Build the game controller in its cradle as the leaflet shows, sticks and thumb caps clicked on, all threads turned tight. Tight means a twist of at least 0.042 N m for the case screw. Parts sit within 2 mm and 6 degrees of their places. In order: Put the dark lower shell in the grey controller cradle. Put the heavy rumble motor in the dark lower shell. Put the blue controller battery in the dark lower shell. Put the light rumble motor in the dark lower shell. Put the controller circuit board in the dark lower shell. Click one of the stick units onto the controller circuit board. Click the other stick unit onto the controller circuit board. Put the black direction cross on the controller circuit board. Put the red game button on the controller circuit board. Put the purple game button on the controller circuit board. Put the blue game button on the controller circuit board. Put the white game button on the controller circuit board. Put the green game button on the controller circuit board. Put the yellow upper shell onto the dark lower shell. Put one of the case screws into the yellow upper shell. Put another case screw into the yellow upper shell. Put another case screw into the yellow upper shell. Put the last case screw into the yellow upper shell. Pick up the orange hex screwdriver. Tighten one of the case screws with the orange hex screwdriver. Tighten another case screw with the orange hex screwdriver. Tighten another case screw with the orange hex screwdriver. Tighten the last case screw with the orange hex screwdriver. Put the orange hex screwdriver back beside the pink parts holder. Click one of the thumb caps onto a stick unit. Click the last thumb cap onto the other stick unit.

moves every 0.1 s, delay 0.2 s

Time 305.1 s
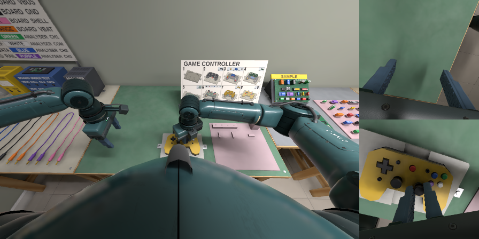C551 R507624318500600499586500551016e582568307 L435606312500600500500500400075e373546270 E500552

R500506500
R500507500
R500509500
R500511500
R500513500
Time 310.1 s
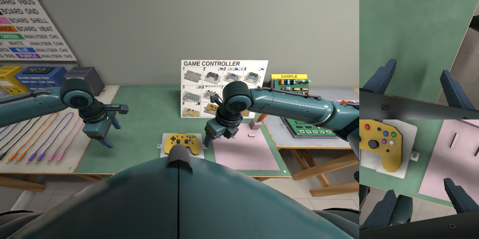C551 R535605310500600499586500551080e608557296 L435606312500600500500500400075e373546270 E500552

hold
hold
hold
hold
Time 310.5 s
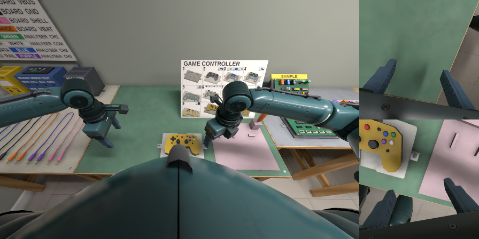C551 R535605310500600499586500551080e608557296 L435606312500600500500500400075e373546270 E500552

hold
hold
hold
hold
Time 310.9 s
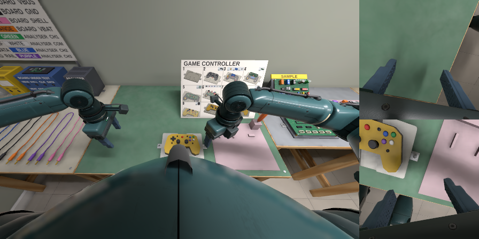C551 R535605310500600499586500551080e608557296 L435606312500600500500500400075e373546270 E500552

done
